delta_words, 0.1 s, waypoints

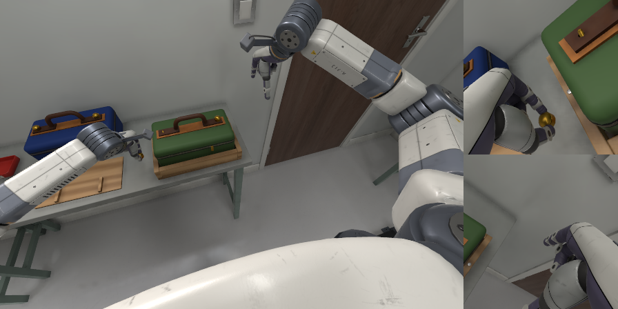R 89 349 529, 0 100 0, -30 0 96, 72, tips 15 -12 123, 16 105 124, 6 44 74, -10 40 66, -22 39 60. L -330 542 398, 0 100 1, 29 1 -96, 7, tips 15 -31 125, 15 -61 126, 7 -44 64, -10 -42 56, -22 -41 52. Base. Camera 633, 0 81 59, 100 0 0

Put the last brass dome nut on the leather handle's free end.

R right 0 close 1t500500500i500500500m500500500r500499500l501500500 L right 13 up 66 away 9 tipnear 1 close 7t501485496i502515495m500500500r500499499l500500500 B500501500
